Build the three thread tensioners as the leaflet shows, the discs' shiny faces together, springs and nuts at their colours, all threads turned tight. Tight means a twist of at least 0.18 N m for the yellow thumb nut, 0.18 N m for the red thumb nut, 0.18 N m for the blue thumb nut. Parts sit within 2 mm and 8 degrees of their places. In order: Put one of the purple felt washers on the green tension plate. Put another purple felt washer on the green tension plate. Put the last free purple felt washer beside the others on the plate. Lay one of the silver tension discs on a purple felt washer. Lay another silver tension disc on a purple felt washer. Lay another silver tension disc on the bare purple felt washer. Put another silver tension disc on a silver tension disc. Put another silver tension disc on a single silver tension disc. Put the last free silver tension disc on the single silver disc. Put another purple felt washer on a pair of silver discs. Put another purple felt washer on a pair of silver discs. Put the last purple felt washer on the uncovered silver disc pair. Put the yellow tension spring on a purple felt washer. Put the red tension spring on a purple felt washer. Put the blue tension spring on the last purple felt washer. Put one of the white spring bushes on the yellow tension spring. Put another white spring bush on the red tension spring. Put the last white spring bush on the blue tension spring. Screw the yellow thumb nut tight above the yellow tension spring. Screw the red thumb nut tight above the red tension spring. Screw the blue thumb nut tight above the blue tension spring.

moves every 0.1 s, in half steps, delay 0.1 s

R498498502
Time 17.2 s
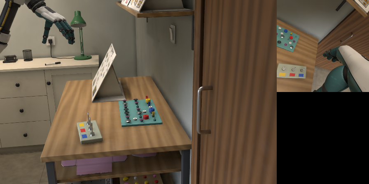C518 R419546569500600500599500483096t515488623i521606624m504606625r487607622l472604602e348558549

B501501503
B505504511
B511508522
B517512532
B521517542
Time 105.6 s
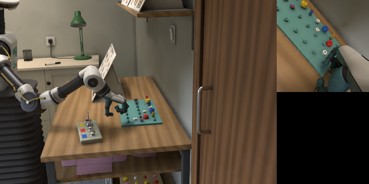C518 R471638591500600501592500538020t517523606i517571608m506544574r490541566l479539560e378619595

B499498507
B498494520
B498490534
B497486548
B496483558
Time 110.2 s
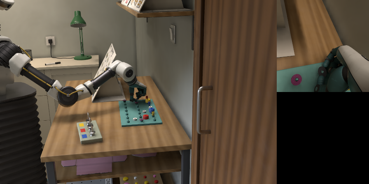C518 R494646666500600500559500581012t518528606i518565608m506544574r490541566l479539560e409622620

Rt500500499i501498498m500500499
Rt500502499i501498498m500500497r500500497l500500497
R498492500i500498498
R498484500t500504499i500496499m500500497l501500497
R496476498500504500500m500500497r500500497l501501498
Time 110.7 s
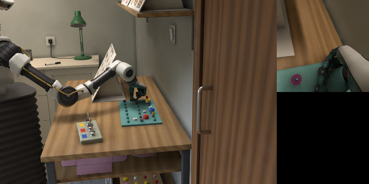C518 R494646666500600500559500581011t517528606i518563607m506544572r490541563l479539557e410622620

R496470494500510500500i501495499m500500497l501501498
R496466486500518500500m500500497r500500497l500500498
R496462474498530500500m500500497r500500497l500500498
R493462462498536500500
R491464454500538500500m500500497r499501498l500501498
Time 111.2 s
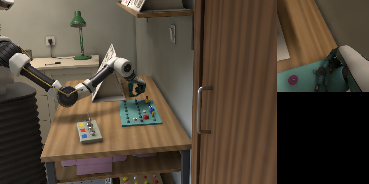C518 R494639662500600500570500572010t518529607i518564608m506544567r491541560l479540554e410621618

R491464446500538500500
R491466440500540500500
R491468438500540500500
R491472434500538500500
R489478436500538500500
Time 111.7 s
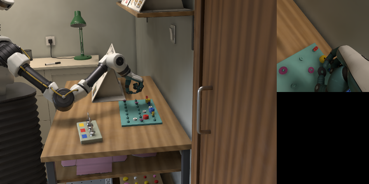C518 R492631648500600500590500543010t518529607i518564608m506544564r490541558l478541552e408620605

R489482438498538500500
R491488440498538500500
R493494446500538500500
R493500456500534500500
R494502468500526500500
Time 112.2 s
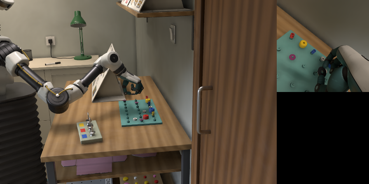C518 R490628632500600500600500509010t518529607i518564608m506544564r490541558l478541552e405616590

R494502482500514500500
R496498494498506500500
hold
R498496502
hold
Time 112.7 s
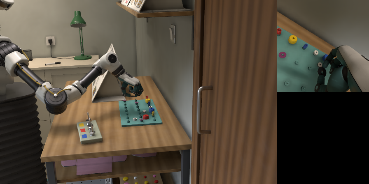C518 R490629627500600500600500496010t518529607i518564608m506544564r490541558l478541552e404616588

B500501497
B501503487
B503507473
B504510459
B505514447
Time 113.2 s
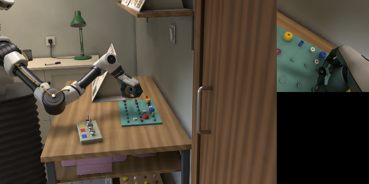C518 R488629621500600500600500492010t518529607i518564608m506544564r490541558l478541552e401616586

B506516437
B507517430
B507518426
B507519425
Rt498502499i501494497m500501500r500501499 B507518427
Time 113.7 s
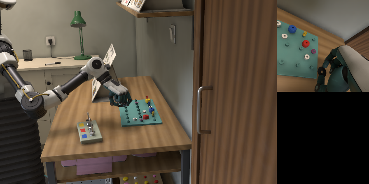C518 R474629589500600500595500469010t518529607i518564608m506544564r490541558l478541552e381616575

B507517431
B506515440
B505512451
B504509462
B502506477
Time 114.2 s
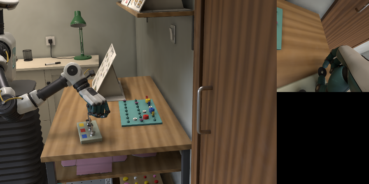C518 R452629561500600500585500448010t516529607i518563608m506545564r490542557l479541552e359616569

B500503490
hold
hold
hold
hold
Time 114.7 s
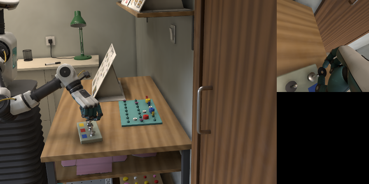C518 R448629556500600500583500444010t516529607i518563608m506545564r490542557l479541552e354616568

hold
hold
hold
hold
R496500500
R493504497
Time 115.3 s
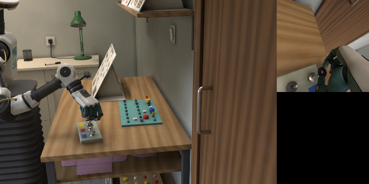C518 R448629557500600500583500444010t516529607i518563608m506545564r490542557l479541552e354616568

R493504497
R496500500
hold
hold
R499500503
R499504503
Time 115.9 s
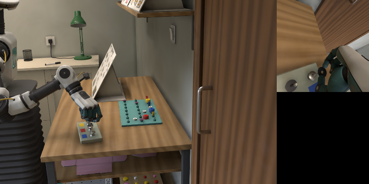C518 R447630556500600500583500444010t516529607i518563608m506545564r490542557l479541552e353615567

R499510503
R497510502
R497506502
hold
hold
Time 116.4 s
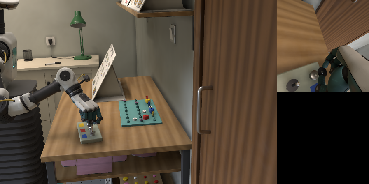C518 R447633556500600500583500444010t516529607i518563608m506545564r490542557l479541552e352616568

hold
R498508501
R498522501
R498532501
R498532501
R498524504t501502498
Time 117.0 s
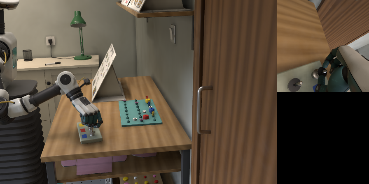C518 R447637556500600500583500444010t516529607i518563608m506545564r490542557l479541552e351618569

R498514504
hold
hold
hold
Rt500501499i500497499
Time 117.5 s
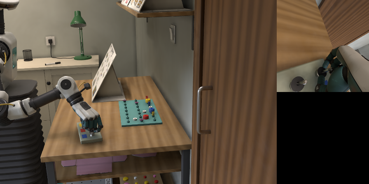C518 R447642556500600500583500444010t517529607i518563608m506545564r490542557l479541552e350620570

R498494501t499500500i500499500
Rt500498500i500502500
R498492501t500495501i500505500
R498480501t500493500i499508499m500499502r500500502l500500502
R498464501t500496500m500500502l501498503
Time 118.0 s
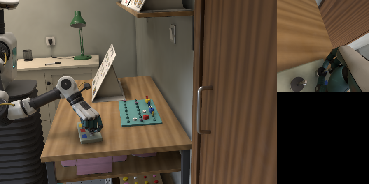C518 R447641556500600500583500444013t517527607i518565608m506545564r490542557l479541552e350620570

R498448501t500498499m500499508r500499506l500499505
R502442506i500501500m500500507r500499504
R521448518500492500500m500500506r500500504l500500503
R542464533500486500500m500500503r500500502
R563482547500482500500r500500502l501500502
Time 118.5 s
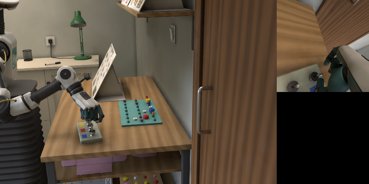C518 R449630557500600500584500446020t517522607i517571607m506544572r490541563l478539557e355617570

R576496556500482500500
R582504562500484500500r500500502
R579510561499486498500r500499501
R579512561499486498500t500501500r500499501
R578516559499486498500
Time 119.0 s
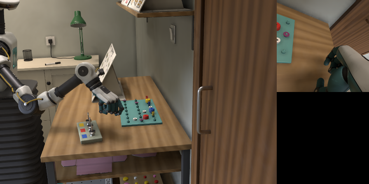C518 R469630571499600501591501459020t517522607i517571608m506543574r490541566l479539559e378620594

R578518559499486498500
R577520558499486498500
R576520556499486498500
R574522553499486498500
R557520542499488498500
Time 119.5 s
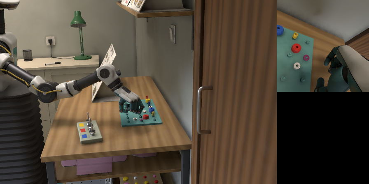C518 R490635587499600500596501472019t517523607i517571608m506543574r490540566l479539559e393610612

R540514529501490497500
R519508514
R503500505
hold
hold
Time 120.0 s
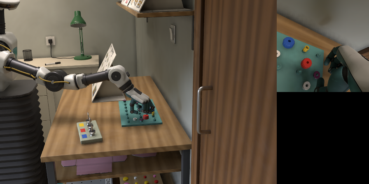C518 R500639594499600501598501479019t517523607i517571608m506543574r490540566l479539559e399600618

hold
hold
R496496500
R494496499
hold
hold
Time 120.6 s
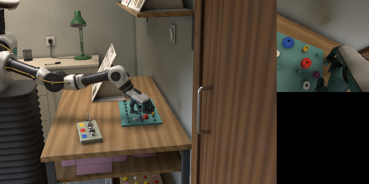C518 R500639593500600501598500479019t517523607i517571608m506543574r490540566l479539559e399600618

hold
R497514502i500499500
R497532502t500503499i500497499m500500498r500500499l500500499
R495534503t500501500i500499500m500500501r500501500l500499500
R494522502t500503499i500497499m500500499r500500499l500500499
R497508502t500499500i500499500m500500501r500500501l500500501
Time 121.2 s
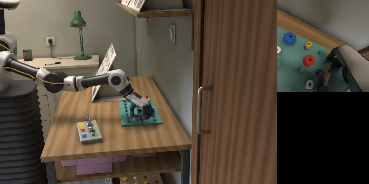C518 R500645593500600501598500479017t517525606i517569607m506543573r490540565l479539559e399601618

R497500502t500502499i500497499m500500498r500500499l500500499
Rt500499500i500500501m500500501r500500501l500500501
Rt500502500i500498500m500500499r500500499l500500499
Rt500500501i500500501m500500501r500500501l500500501
Rt501503501i501496501m500500501
Rt501504501i501496501
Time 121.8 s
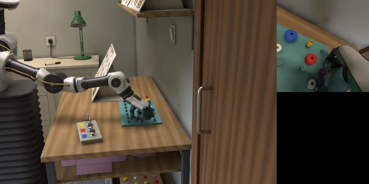C518 R500646593500600501598500479014t517526606i517567607m506543573r490540566l478539559e398602618

Ri500495500
Rt500503500i500495500
Rt500502500i500495500
Rt500502500i501495500
Rt500500499i500499499
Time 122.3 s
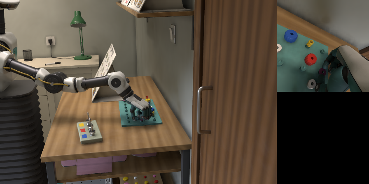C518 R500646593500600501598500479006t518530607i518561608m506543574r490540566l478539560e398602618

Rt500501498i500498498m500500499r500500499l501500499
Rt500503498i500497498m500500497r500500497l501500497
R496494500
R496488500i501495499m500500497r500500497
R494480502i501495498m500500497r500500497l501500497
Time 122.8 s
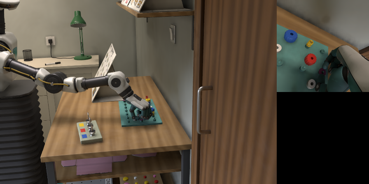C518 R500646593500600501598500479006t518531607i518560608m506543572r490540563l479539557e398602618

R484466501500502500500m500500497
R468458499500504500500m500500497r500500497
R447458496498506501500m500500497r500500497l500501498
R434462492498508501500
R421464491500508500500m500500497r500501498
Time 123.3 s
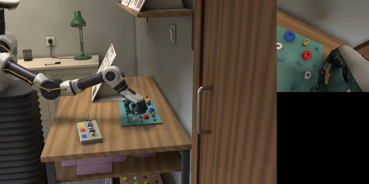C518 R492638593500600500597500476006t518531607i518560608m506543567r490540559l479540554e394609616

R411466490500508500500
R401470490501506502500m500501498l500501499
R398474489501506502500
R398478489501506502500r499501499
R398480489501508502500
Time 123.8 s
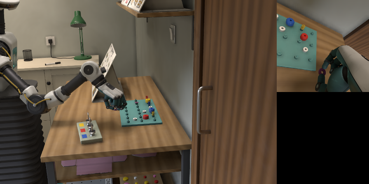C518 R468631589501600500595499469006t518531607i518560608m506544564r491541558l479541552e380625606

R398486489501508502500
R397492487499508503500
R408498490499508503500
R429502493501506502500
R456504497
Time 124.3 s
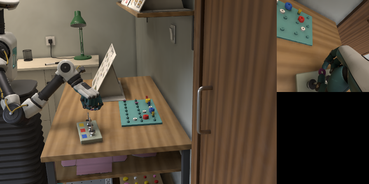C518 R443629586501600499593499463006t518531607i518560608m506544564r490542557l479541552e359630587

hold
R496498500
R499496503
hold
R498498501
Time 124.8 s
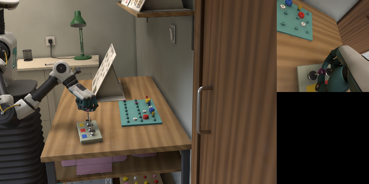C518 R439630586500600500593500462006t518531607i518560608m506544564r490542557l479541552e352628579

R498502501
R498508501
R498512501
R498510501
hold
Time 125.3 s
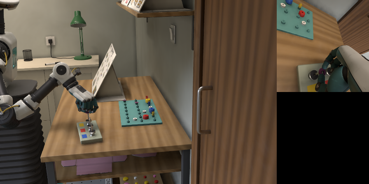C518 R439632586500600500593500462006t518531607i518560608m506544564r490542557l479541552e351629579

Rt500504498i501495498r500501500
hold
hold
R497510502
R497522502
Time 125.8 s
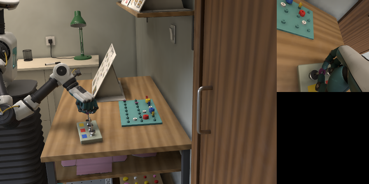C518 R439633586500600500593500462005t518532607i519559607m506544564r490542558l479541552e351629580

R497532502
R497532502
R497524502
R497514502
hold
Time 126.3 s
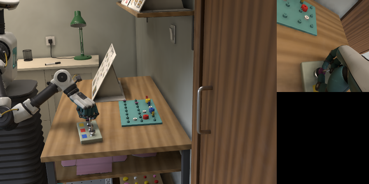C518 R439640586500600500592500462005t518532607i519559607m506544564r490542558l479541552e348632581

hold
hold
Rt500502499i500498500
R497496502t500499500i500499500
Rt500497501i500502500
R498494501t500495500i500504499
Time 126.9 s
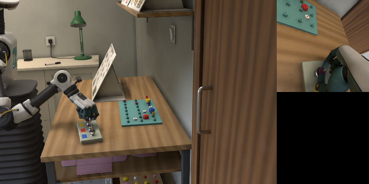C518 R439641586500600500592500462005t518532607i518560608m506544564r490542558l479541552e347632582

R498482501t499494500i499507499m500500503r500500502l500500502
R499466503t500497500i499507500m500499506r500500503l500500503
R498452504t500499499m500500506r500500504l500499503
R500444504t500500499i500501500m500500506r500498505l500500503
R512450519500490500500m500500504l501498503
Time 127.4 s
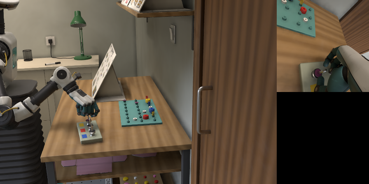C518 R439635586500600500593500462015t518526607i518568607m506544569r490542560l478541555e350630580

R527464535500480500500m500500503r500498503l501498503
R543480556500474500500m500500502r500500502l501499503
R556490573500470500500r500500502
R564498582500470500500
R565502584499474498500
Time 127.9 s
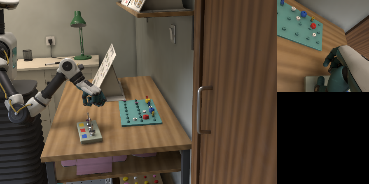C518 R448628596500600501598500479015t517526606i518567607m506544574r490540565l479539559e365632595

R565506584499476498500
R564508582499478498500
R563508581500478500500
R564512582500478500500
R564512582499478498500
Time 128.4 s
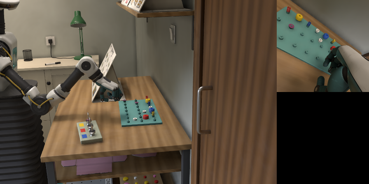C518 R466630618499600500600501501015t517526606i518567607m506544574r490540566l479539560e379630622

R561514582499478498500
R561514582501478497500
R563516581501478497500
R563516581501476497500
R560516576501474497500
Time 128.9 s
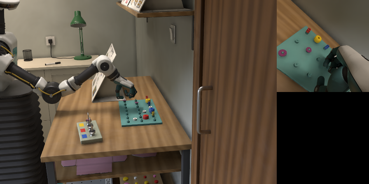C518 R483635640499600500597501522015t517526606i518567607m506544574r490540566l479539560e388620638

R548514560502478499500
R531510542502486499500
R516504521501494497500
hold
hold
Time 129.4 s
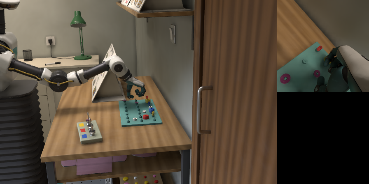C518 R494639654500600500592500538015t517526606i518567607m506544574r490540566l479539560e395607644

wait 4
R498496501
hold
R498496501
hold
hold
R498516501
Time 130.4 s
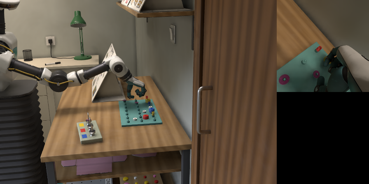C518 R495639653500600500593500538015t517526606i518567607m506544574r490540566l479539560e395608643

R497532502
R497536502
R498520501500500500500
R497510502
hold
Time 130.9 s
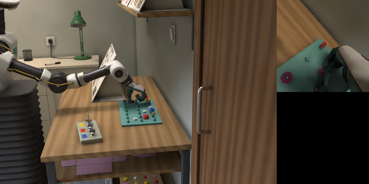C518 R495646653500600500593500538015t517526606i518567607m506544574r490540566l479539560e395609643

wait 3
Rt500505500i500496500
hold
Ri500496500
Ri500496500
Rt500501500i500496500
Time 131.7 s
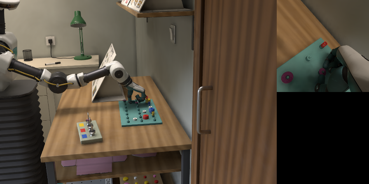C518 R495646653500600500593500538008t518530606i518564607m506544574r490540566l479539560e394609643

Rt500502500i500496500
Ri500500501
Rt500500499i500498499r500500499l500500499
R497496499t501502498i501497498m500500497r500500497l500500497
R498490501
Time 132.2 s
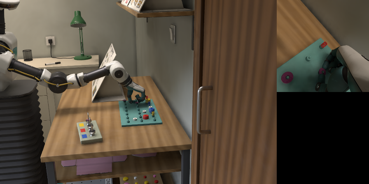C518 R495646653500600500593500538006t517532606i518561608m506544574r490540566l479539560e394609643

R497480499t500504499i501496498m500500497r500500497
R491472494500506500500m500500497r500500497l501501498
R483468480500514500500t499503499m500500497l501501498
R469466455500524500500m500500497r500500497l501501498
R456464435500532500500m500500497r500500497l500500498
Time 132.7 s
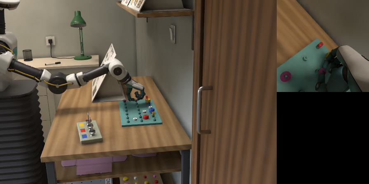C518 R493642651500600500594500534006t518532606i518561608m507544569r490540561l479540556e394611643

R447468420500532500500
R444470415498530501500m500500497r500501498l500500498
R442474409498528501500
R443476411500526500500
R440480410501526502500m500501499r499501499l500501499
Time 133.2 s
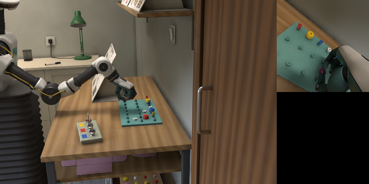C518 R480634631501600500600499506006t518532606i518561608m507544565r490541558l479540553e386623634

R440480410499526503500
R440482410499524503500
R440484410498524501500
R439486408498524501500
R441488407500524500500
